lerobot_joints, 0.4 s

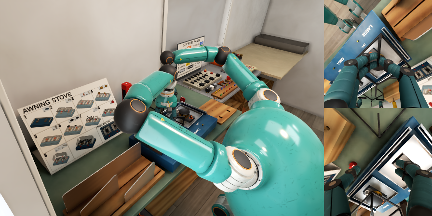R joints 136 61 -93 87 -69 87 14, 567 -151 154, 1 1 -100, -78 -62 -1, 81, tips 0 -50 146, 12 48 146, -12 48 146. L joints 143 60 -86 112 -62 86 120, 424 64 188, 0 -2 -100, 78 63 -1, 0, tips 0 9 144, 12 -7 145, -12 -7 146. Torso joints 347. Base. Camera 47 699 752, 44 -71 -55, -83 -56 5
{"right_j1.pos": 136.2, "right_j2.pos": 61.0, "right_j3.pos": -93.2, "right_j4.pos": 86.9, "right_j5.pos": -68.7, "right_j6.pos": 87.3, "right_j7.pos": 14.1, "right_grip.pos": 64, "right_thumb_x.pos": 0.0, "right_thumb_y.pos": -49.9, "right_thumb_z.pos": 145.6, "right_index_x.pos": 11.5, "right_index_y.pos": 47.8, "right_index_z.pos": 146.5, "right_middle_x.pos": -11.5, "right_middle_y.pos": 47.8, "right_middle_z.pos": 146.5, "left_j1.pos": 143.2, "left_j2.pos": 59.9, "left_j3.pos": -85.7, "left_j4.pos": 111.9, "left_j5.pos": -62.4, "left_j6.pos": 86.0, "left_j7.pos": 120.3, "left_grip.pos": 0, "left_thumb_x.pos": 0.0, "left_thumb_y.pos": 9.1, "left_thumb_z.pos": 144.2, "left_index_x.pos": 11.5, "left_index_y.pos": -7.0, "left_index_z.pos": 145.3, "left_middle_x.pos": -11.5, "left_middle_y.pos": -7.3, "left_middle_z.pos": 146.3, "t1.pos": 346.9, "forward.pos": 0.0, "left.pos": 0.0, "turn_left.pos": 0.0}

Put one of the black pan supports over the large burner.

{"right_j1.pos": 136.2, "right_j2.pos": 61.1, "right_j3.pos": -93.2, "right_j4.pos": 86.9, "right_j5.pos": -68.7, "right_j6.pos": 87.3, "right_j7.pos": 14.1, "right_grip.pos": 65, "right_thumb_x.pos": 0.0, "right_thumb_y.pos": -49.8, "right_thumb_z.pos": 145.7, "right_index_x.pos": 11.5, "right_index_y.pos": 48.1, "right_index_z.pos": 146.5, "right_middle_x.pos": -11.5, "right_middle_y.pos": 48.2, "right_middle_z.pos": 146.5, "left_j1.pos": 137.0, "left_j2.pos": 62.1, "left_j3.pos": -86.0, "left_j4.pos": 115.5, "left_j5.pos": -67.6, "left_j6.pos": 77.2, "left_j7.pos": 120.1, "left_grip.pos": 0, "left_thumb_x.pos": 0.0, "left_thumb_y.pos": -21.9, "left_thumb_z.pos": 124.1, "left_index_x.pos": 11.5, "left_index_y.pos": 18.5, "left_index_z.pos": 130.8, "left_middle_x.pos": -11.5, "left_middle_y.pos": 21.5, "left_middle_z.pos": 127.4, "t1.pos": 346.9, "forward.pos": 0.0, "left.pos": 0.0, "turn_left.pos": 0.0}
